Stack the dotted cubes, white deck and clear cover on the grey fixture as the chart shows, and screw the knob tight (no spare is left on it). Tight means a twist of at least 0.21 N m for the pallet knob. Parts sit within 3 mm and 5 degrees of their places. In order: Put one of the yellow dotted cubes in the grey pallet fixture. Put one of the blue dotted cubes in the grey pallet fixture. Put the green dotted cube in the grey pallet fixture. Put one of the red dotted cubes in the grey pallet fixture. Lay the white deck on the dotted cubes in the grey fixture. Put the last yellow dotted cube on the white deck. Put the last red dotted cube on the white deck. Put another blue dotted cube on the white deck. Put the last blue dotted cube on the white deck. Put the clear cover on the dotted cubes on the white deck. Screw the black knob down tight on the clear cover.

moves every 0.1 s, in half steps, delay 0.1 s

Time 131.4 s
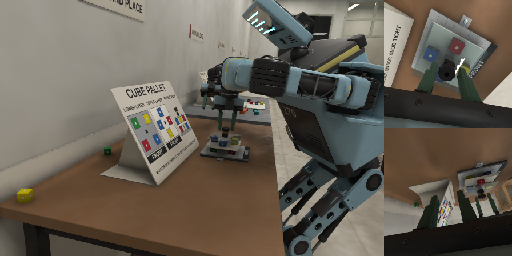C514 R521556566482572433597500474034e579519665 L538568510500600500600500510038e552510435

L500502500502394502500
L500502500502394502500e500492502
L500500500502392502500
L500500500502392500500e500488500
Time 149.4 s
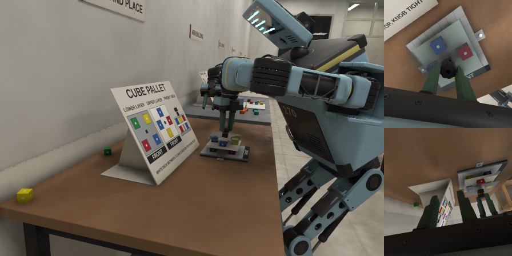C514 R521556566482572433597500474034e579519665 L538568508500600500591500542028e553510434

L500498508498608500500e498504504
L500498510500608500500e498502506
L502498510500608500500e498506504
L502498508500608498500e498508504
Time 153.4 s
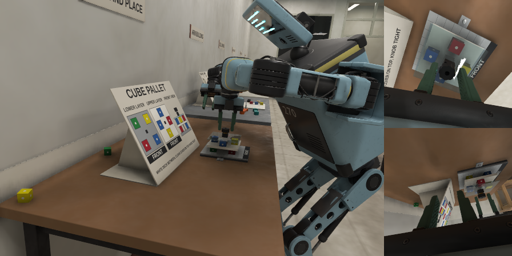C514 R521556566482572433597500474034e579519665 L538568510500600501600500506038e552511434

L500500500502394500500
L500498500502402502500
L500498500502440502500
L500502500500480500500
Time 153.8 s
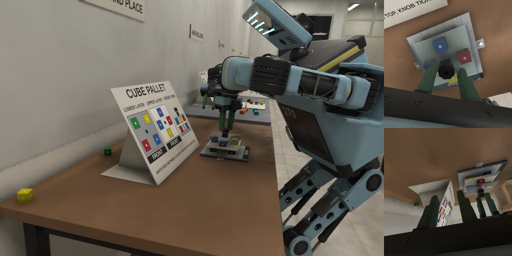C514 R521556566482572433597500474034e579519665 L538568510499600501570500572038e552509434

hold
L500500500500500500462
hold
hold
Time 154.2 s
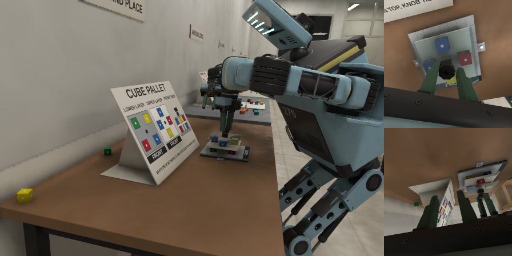C514 R521556566482572433597500474034e579519665 L537568509499600501567500575028e552509434

hold
L504500502500508498500
L504500502500544498500e500500502
L504500502498582498500
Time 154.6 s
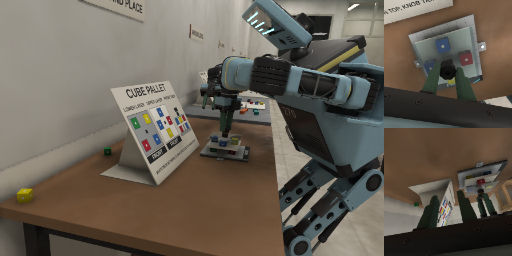C514 R521556566482572433597500474034e579519665 L537568509499600501572500570028e552510434

L504500502498600498500
L504500502498604498500e498506504
L502500502496604500500
L502498502496604500500
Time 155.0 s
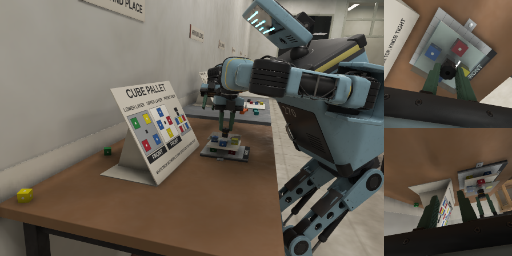C514 R521556566482572433597500474034e579519665 L537568509500600501600500503028e552511434

L502498502498604498500e500502500
L502498502498604498500
L500498502498604500500
L500498502498604500500
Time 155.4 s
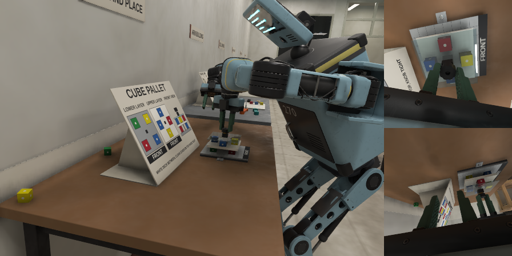C514 R521556566482572433597500474034e579518665 L538568509500600501573501432028e552512434

L500498502498604498500
L500498504496602498500e498502502
L498498504496602500500
L498498504498604500500
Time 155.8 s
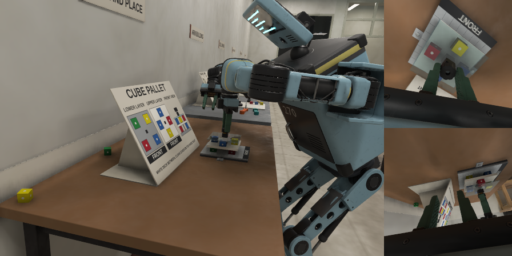C514 R521556566482572433597500474034e579518665 L538568509500600500504500400028e552514434

L498498504498604500500e500498500
L498498506498598500500
L498498506500562500500
hold
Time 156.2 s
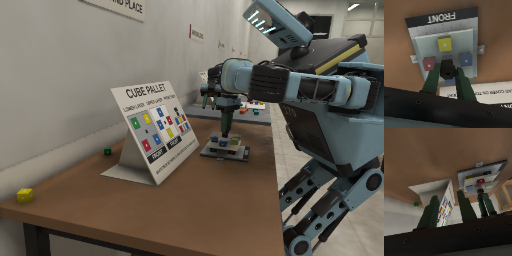C514 R521556566482572433597500474034e579518665 L538568509500600500438500421028e552514434

hold
hold
L500498506500530500500
L500498506500554500500
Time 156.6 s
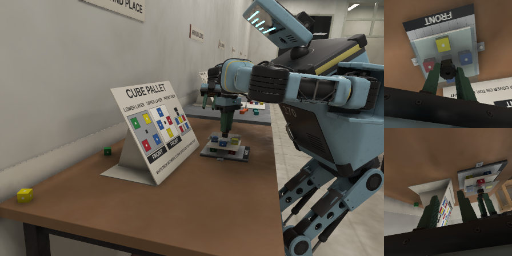C514 R521556566482572433597500474034e579518665 L538568509500600500433500425028e552514434

L500498506500540500500
L502498506502516500500
hold
hold
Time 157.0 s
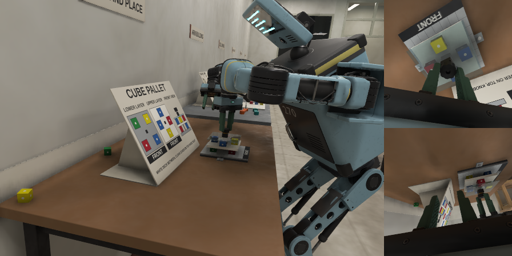C514 R521556566482572433597500474034e579518665 L537568509500600500419500442029e552515434

L502498504500502500515
L502498504500502500509
hold
hold
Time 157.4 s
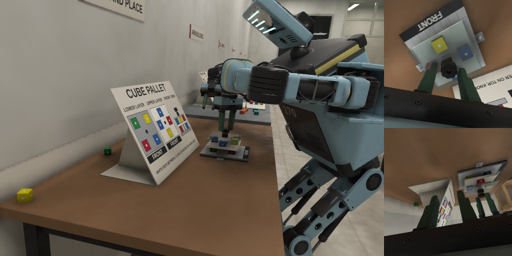C514 R521556566482572433597500474034e579518665 L538568510500600500418500443038e552515434

L500500500500480500500
L500500500502442500500e500492502
L500500500502418502500
L500500500502410502500
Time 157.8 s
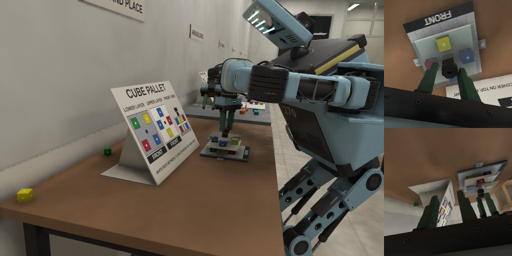C514 R521556566482572433597500474034e579519665 L538568510500600500438500422038e552514434

L500500500502410502500
L500500500502410500500e500494502
L500500500502430500500
L500500500500466500500
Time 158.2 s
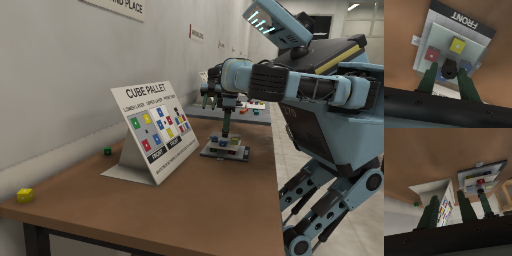C514 R521556566482572433597500474034e579519665 L538568510500600500500500400038e552514434

hold
hold
L500500500500500500462
hold
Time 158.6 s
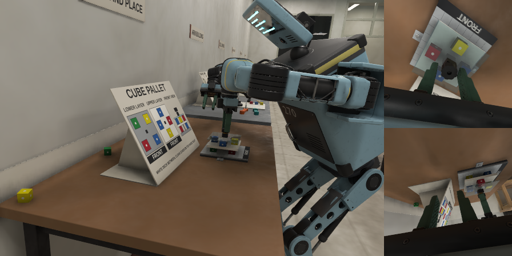C514 R521556566482572433597500474034e579519665 L538568510500600500508500400037e552513435

hold
hold
L498500504500526500500
L498500504500568500500
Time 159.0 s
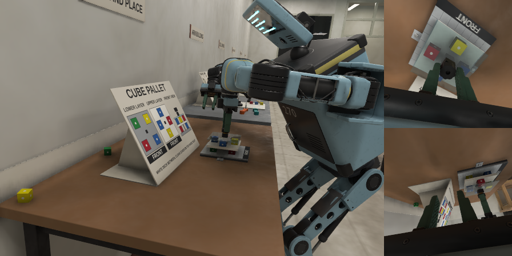C514 R521556566482572433597500474034e579519665 L538568509500600500507500400029e552513434

L500500504500572500500
L500500506500540500500
hold
L498500506
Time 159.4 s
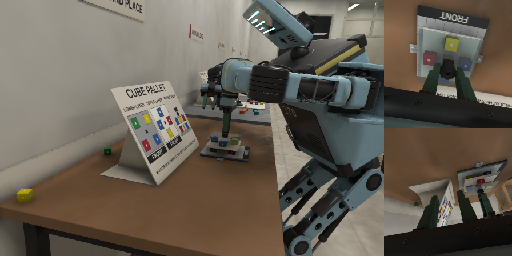C514 R521556566482572433597500474034e579519665 L538568509500600499471499404028e552514434

hold
L498500506502520500500e500492502
L498500506502548500500
L500500506500550500500
L502500506500528500500
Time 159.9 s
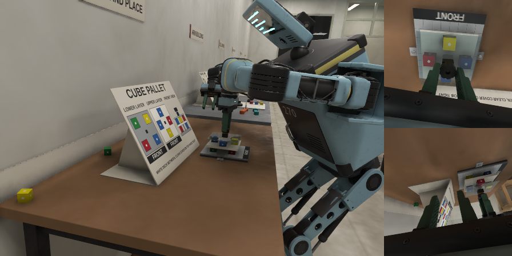C514 R521556566482572433597500474034e579519665 L537568509500600500456500410029e552514434

hold
hold
L502500506502502500517
hold
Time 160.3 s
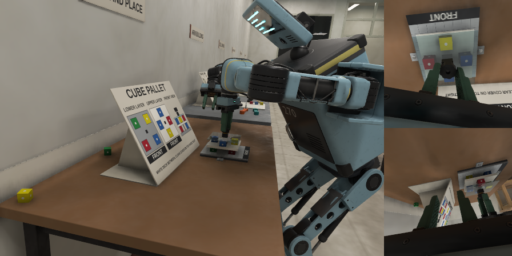C514 R521556566482572433597500474034e579519665 L537568509500600500446499416029e552514434

hold
hold
L500496498
L500482498
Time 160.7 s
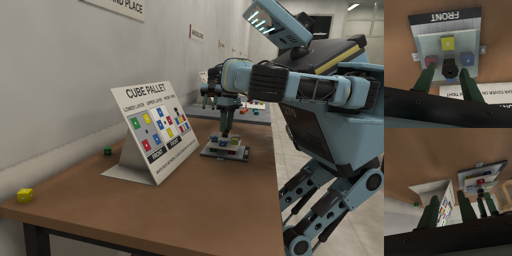C514 R521556566482572433597500474034e579519665 L538568510500600500445500416046e552514434

L500464500
L508442502
L518428504
L530426507
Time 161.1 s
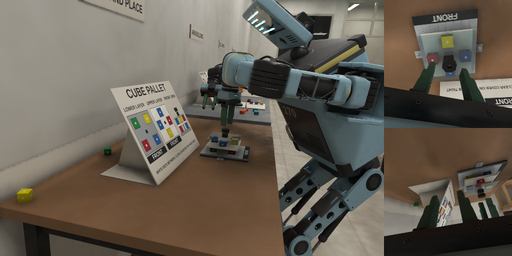C514 R521556566482572433597500474034e579519665 L538560510500600500445500416046e552510434

L536434509e506454506
L532452507
L522470504
L510488502500500498500
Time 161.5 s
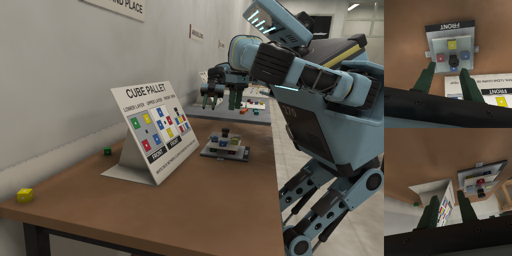C514 R521556566482572433597500474034e579518665 L545546511499600500445500416046e553501436

hold
L500500500
hold
hold
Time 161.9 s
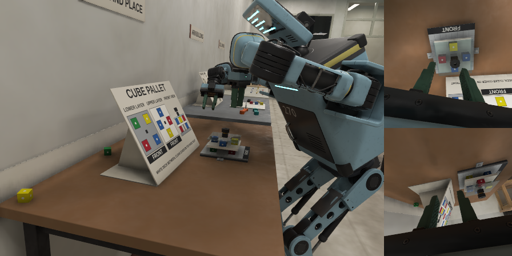C514 R521556566482572433597500474034e579518665 L546544511500600500445500416046e553500436

hold
hold
hold
hold
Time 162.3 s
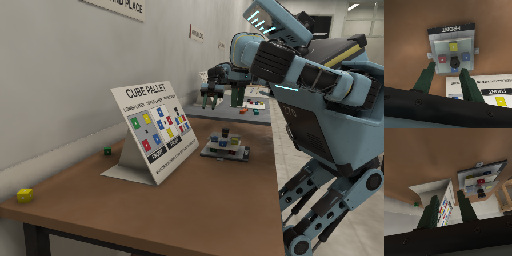C514 R521556566482572433597500474034e579518665 L546544511500600500445500416046e553500436

hold
hold
hold
hold
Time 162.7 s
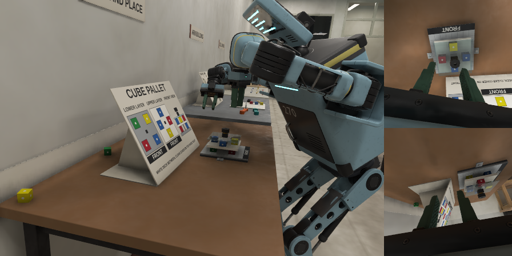C514 R521556566482572433597500474034e579518665 L546544511500600500445500416046e553500436

done
